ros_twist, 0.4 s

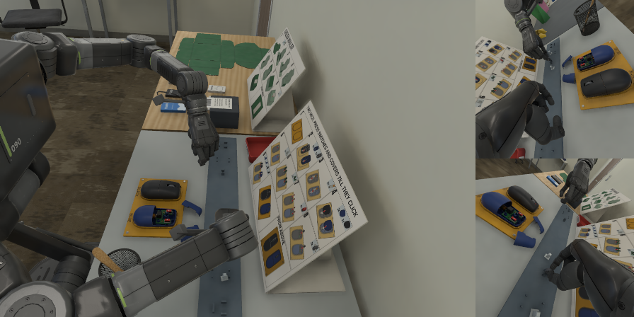R 545 -135 845, 0 5 -100, 0 100 5, 0, tips 15 38 124, 16 56 125, 6 44 66, -10 41 59, -22 40 54. L 467 127 877, 0 0 -100, -38 93 0, 13, tips 18 -27 107, 17 -67 108, 6 -43 74, -10 -40 66, -22 -39 59. Base. Camera 525 -576 1493, 6 76 -65, 100 -2 7

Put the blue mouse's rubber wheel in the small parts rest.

right_twist: {linear: {x: -0.001, y: -0.001, z: -0.024}, angular: {x: 0.01, y: -0.02, z: 0.00}}
right_gripper: {position: 0.000}
right_thumb: {thumb_x: 0.000, thumb_y: 0.000, thumb_z: 0.000}
right_index: {index_x: 0.000, index_y: 0.000, index_z: 0.000}
right_middle: {middle_x: 0.000, middle_y: 0.000, middle_z: 0.000}
right_ring: {ring_x: 0.000, ring_y: 0.000, ring_z: 0.000}
right_little: {little_x: 0.000, little_y: 0.000, little_z: 0.000}
left_twist: {linear: {x: 0.000, y: 0.000, z: 0.000}, angular: {x: 0.00, y: 0.00, z: 0.00}}
left_gripper: {position: 0.013}
left_thumb: {thumb_x: 0.000, thumb_y: 0.000, thumb_z: 0.000}
left_index: {index_x: 0.000, index_y: 0.000, index_z: 0.000}
left_middle: {middle_x: 0.000, middle_y: 0.000, middle_z: 0.000}
left_ring: {ring_x: 0.000, ring_y: 0.000, ring_z: 0.000}
left_little: {little_x: 0.000, little_y: 0.000, little_z: 0.000}
cmd_vel: {linear: {x: 0.000, y: 0.000}, angular: {z: 0.000}}
